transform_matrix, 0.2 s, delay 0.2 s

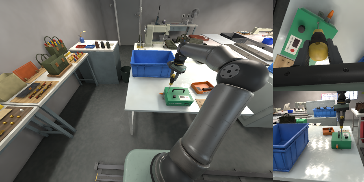R 589 -123 258, 0 0 -100, 84 55 0, 31. Base. Camera 13 152 703, 69 2 -72, 2 -100 0
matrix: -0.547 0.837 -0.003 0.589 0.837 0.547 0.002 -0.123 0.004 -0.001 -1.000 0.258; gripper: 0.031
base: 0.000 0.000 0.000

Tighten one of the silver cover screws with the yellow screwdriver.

matrix: -0.113 0.994 0.000 0.588 0.994 0.113 0.007 -0.123 0.007 0.000 -1.000 0.253; gripper: 0.021
